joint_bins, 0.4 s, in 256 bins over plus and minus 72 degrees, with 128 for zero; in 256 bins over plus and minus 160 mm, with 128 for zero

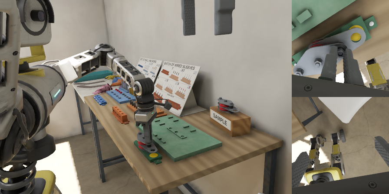R joints -23 147 50 77 -41 108 -148, 398 -243 1310, 0 0 -100, 0 -100 0, 110. L joints 108 52 -125 121 -91 68 -145, 368 215 911, 0 1 -100, -51 -86 -1, 12. Torso joints 430. Base. Camera 246 -583 1308, 15 95 -27, 98 -18 -9

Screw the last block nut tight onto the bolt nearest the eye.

128 128 128 128 128 128 128 255 128 128 128 128 128 128 125 0 128 128 128 128
